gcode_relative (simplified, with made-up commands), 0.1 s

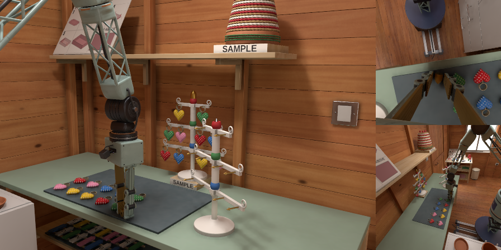R 682 59 34, 0 0 -100, 28 96 0, 38. Base. Camera -80 -737 510, 80 57 -17, 58 -81 1

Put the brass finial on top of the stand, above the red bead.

G91 G1 X0.0 Y0.0 Z0.0 A0.0 B0.0 C-0.2 S11.9
